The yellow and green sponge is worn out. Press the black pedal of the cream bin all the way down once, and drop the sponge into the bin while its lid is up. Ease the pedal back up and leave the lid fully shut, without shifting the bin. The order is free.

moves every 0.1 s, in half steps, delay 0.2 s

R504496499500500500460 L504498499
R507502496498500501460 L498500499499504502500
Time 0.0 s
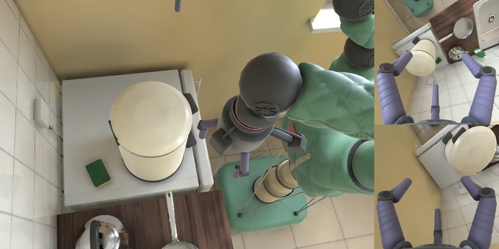C566 R504646396500600500519500402102e590602406 L536646298500600500519500402102e623594282

R515514489493502504460 L487506501497512505500
R523528481488504507500 L473512501493522511500
R534542474483506508500 L460520502490530516500
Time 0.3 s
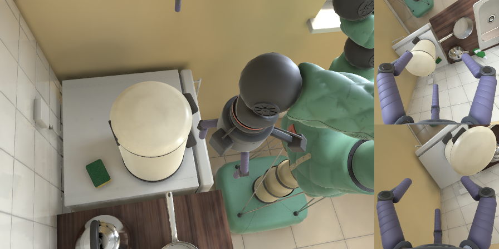C566 R504646396500600500519500402102e590602406 L536646297500600500519500402102e622594282

R541554469479508511460 L450524503487536519500
R546562465474510512460 L443528504486540521500
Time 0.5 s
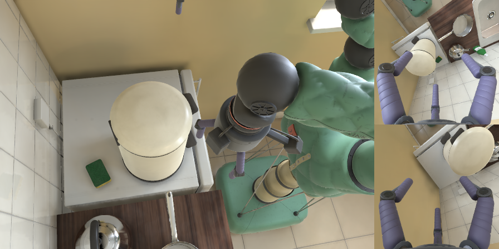C566 R506648394498600497519497402093e593601408 L534647298498600499514499401102e622594282

R547566463474510514460 L439528503486544523500
R549568461472510513467 L439528503486544523500
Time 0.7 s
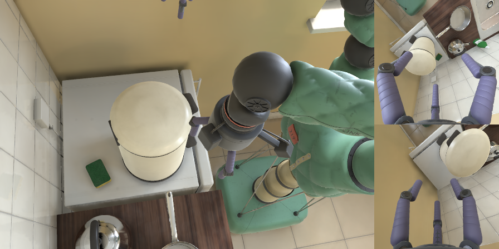C566 R508653392496600492517493402056e598598410 L530649298493600496505496400102e621595283

R550568459472510513500 L439528503486544523500
R550568459472510513500 L437530504486544523500
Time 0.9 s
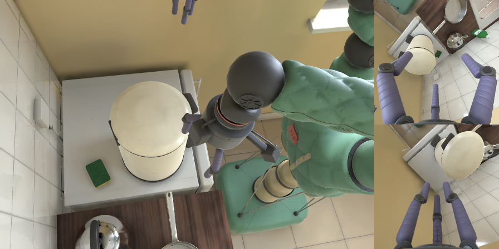C566 R512658389492598485514486402022e604595413 L525651298486599493493492401102e619595284

R549568461472510513500 L437530504486544523500
R549568461474510514500 L437530504486544523500
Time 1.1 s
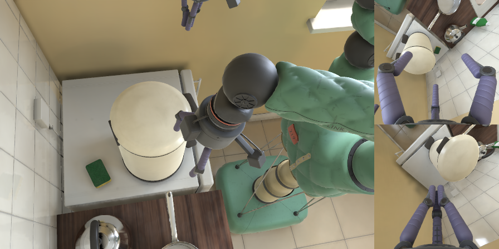C566 R516664386487597477512479403007e609594415 L519654299479597491481487403102e618596284

R549566461474510514500 L439528505485544525500
R550566459472510513500 L439528505485544525500
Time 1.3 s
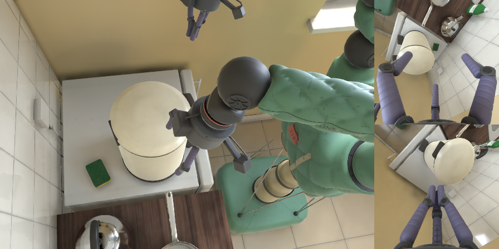C566 R519670383483594470511472405007e614592417 L514657299472596490470482406102e617596285

R550566459472510513500 L439528505485544525500
R547566461472510513500 L439528505486544523500
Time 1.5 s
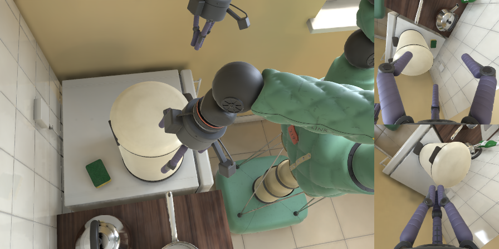C566 R523676380479591464509465407007e618592418 L509659300465593490460476412102e616597285

R547566463474510514500 L439528505486544523500
R544562466474508514500 L439528505486544523500
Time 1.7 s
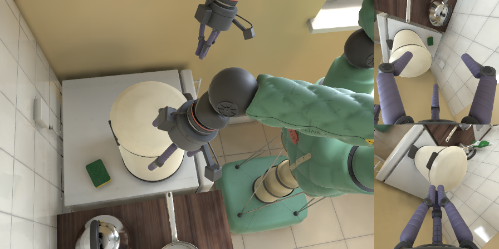C566 R527682376474587457508458410006e621591419 L503662300458590491451469418102e614598285

R541556469478508513500 L439528505486544523500
R536548474481508509500 L439528505486544523500
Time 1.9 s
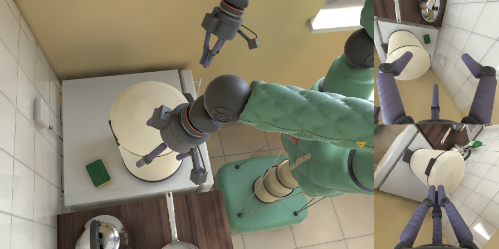C566 R530688373470582451507451413006e622592420 L498664301451587493443463427102e613599284

R530538479485506509500 L439526505485544525500
R523528483488504507500 L439528505485546525500
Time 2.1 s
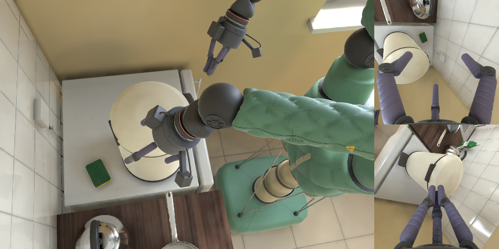C566 R534693371466577446508445417006e622592421 L493667302445584496437456436102e611601284

R518518488 L441528505486544523500
R510508492495502503500 L441528505486544523500
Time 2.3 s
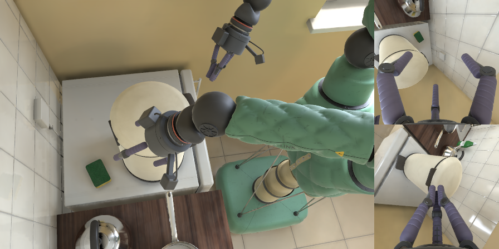C566 R536696369463574444507442419006e622593421 L487670302440580500432450446102e608603283

L441528505486544523500
L439526505486544523500
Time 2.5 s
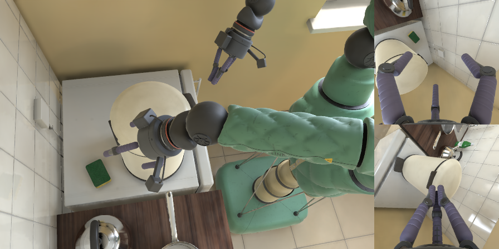C566 R538699368461571442507439421007e622594421 L482672303435576505430443458102e606605283

L441526505486544523500
L441528505486544523500
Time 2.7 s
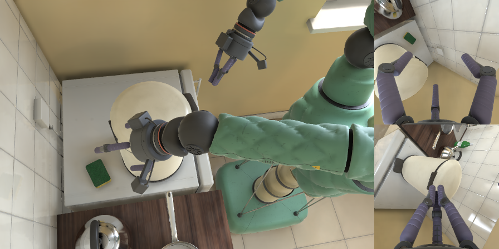C566 R538699367460571441507439421007e622594421 L477675303432572510429437469102e602608282

L442528508485544525500
L440528507485544525500
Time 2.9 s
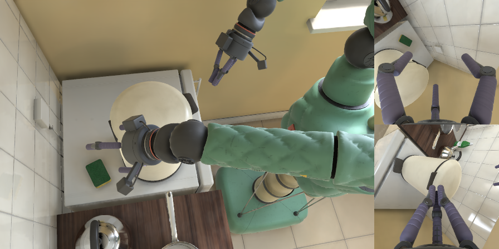C566 R538699367460571441507439421007e622594421 L472677304429569516429432480102e599611281

L442526508485546525500
L440526507486546523500
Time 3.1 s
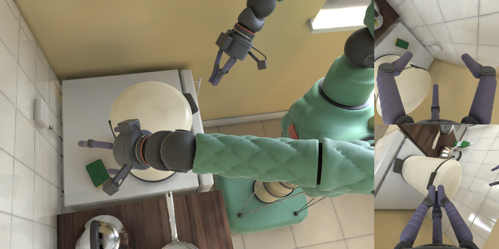C566 R538699367460571441507439421007e622594421 L467680305427565522432427492102e595615281

L442526508486546523500
L444526508486544523500
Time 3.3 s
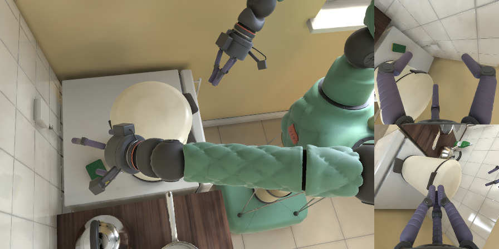C566 R538699367460571441507439421007e622594421 L462683305427561529437423503102e591621280

L448524509488542524500
L455522507488536522500
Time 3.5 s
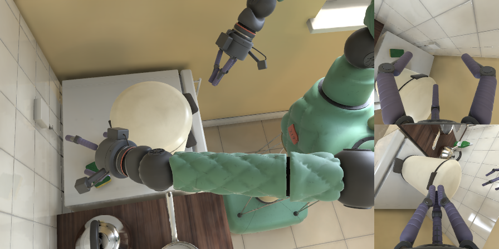C566 R538699367460571441507439421007e622594421 L457685306427559536442420514102e586627280

L461518506491530518500
L470512505492524514500
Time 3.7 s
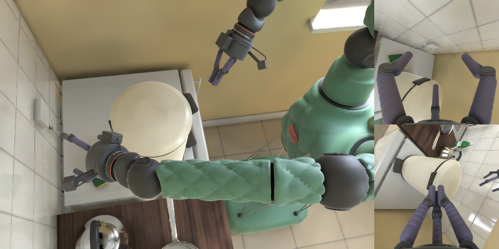C566 R538699367460571441507439421007e622594421 L452688307429556542450417524102e582635280

L483510502496518509500
L494504500497510505500
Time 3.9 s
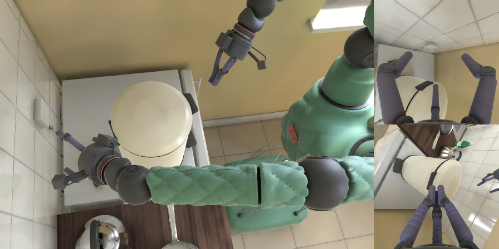C566 R538699367460571441507439421007e622594421 L448689307430553548457415531102e578643281

hold
hold
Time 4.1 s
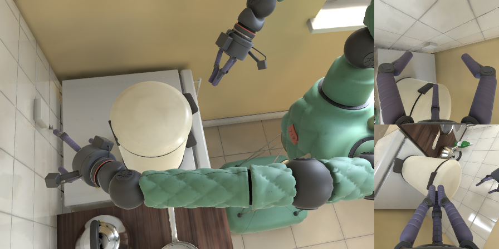C566 R538699367460571441507439421007e622594421 L445691308431552551462415535102e575650282

hold
hold
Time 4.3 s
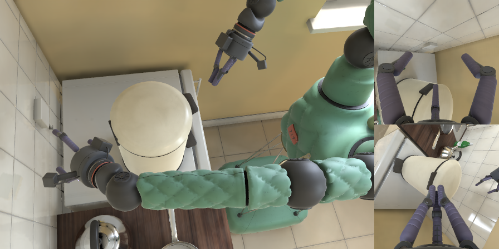C566 R538699367460571441507439421007e622594421 L445691308432552552463415537102e574652283

hold
hold
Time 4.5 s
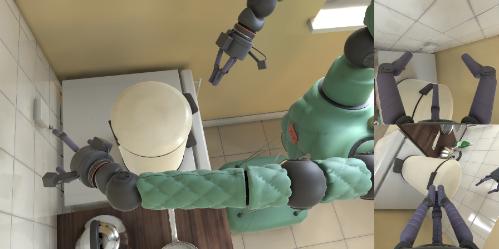C566 R538699367460571441507439421007e622594421 L445691308432552552463415537102e574652283

R502496499 L509496498
R505494497 L511494499
hold
